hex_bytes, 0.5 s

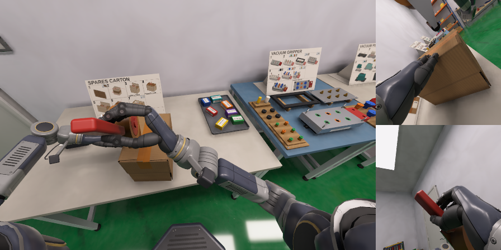R -154 195 172, -97 -13 -22, -3 -81 59, 16, tips 18 30 125, 21 63 125, 5 59 123, -12 55 120, -27 59 109. L -309 503 334, 37 92 13, -89 39 -23, 30, tips 55 -104 74, 27 -144 97, 4 -153 102, -18 -145 97, -40 -123 85. Base. Head -3 47. Camera 1409, 0 73 68, 100 0 0

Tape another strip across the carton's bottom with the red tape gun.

59EB2363D70B7EEC49FD4800800800800800800800800800800800800800800800800800800800800800D9C800800800800800800800800800800800800800800800800800800800800
